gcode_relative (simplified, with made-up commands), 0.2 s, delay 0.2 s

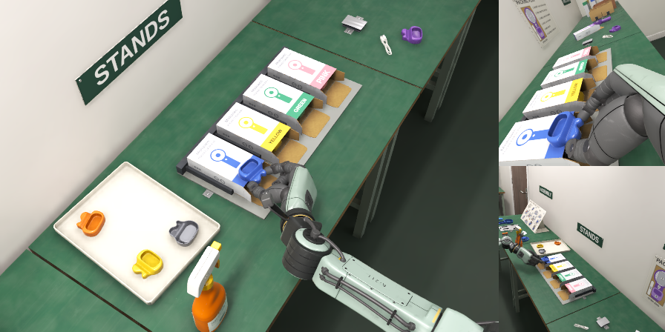R 637 -134 54, 86 -7 -51, -8 -100 0, 17, tips 19 31 149, 20 81 150, 8 53 82, -13 48 73. Base. Camera 229 403 1008, 38 -46 -80, -80 -60 -3

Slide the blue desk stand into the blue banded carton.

G91 G1 X-4.6 Y-1.0 Z5.6 A-0.1 B-0.7 C1.0 S1.6
M100 (thumb) 0.9 0.5 -0.9
M100 (middle) 0.0 0.5 -1.4
M100 (ring) 0.0 0.4 -1.4
